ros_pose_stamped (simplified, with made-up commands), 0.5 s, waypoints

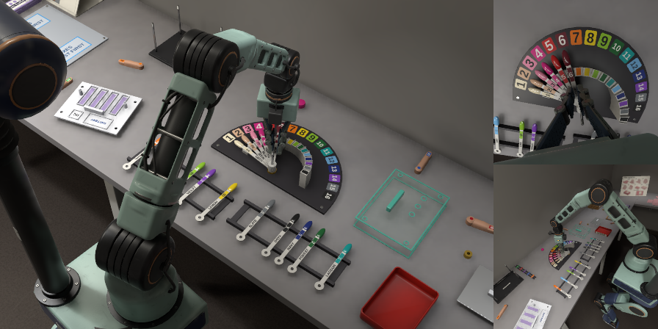R 561 130 50, 0 0 -100, 54 -84 0, 9. Base. Camera -277 -563 1238, 47 45 -76, 69 -72 0
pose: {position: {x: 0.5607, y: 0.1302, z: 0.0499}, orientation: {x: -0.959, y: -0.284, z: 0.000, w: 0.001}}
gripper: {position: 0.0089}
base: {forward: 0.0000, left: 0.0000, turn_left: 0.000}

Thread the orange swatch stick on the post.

pose: {position: {x: 0.5607, y: 0.1302, z: 0.0539}, orientation: {x: -0.959, y: -0.284, z: 0.000, w: 0.001}}
gripper: {position: 0.0231}
base: {forward: -0.0008, left: 0.0006, turn_left: 0.000}
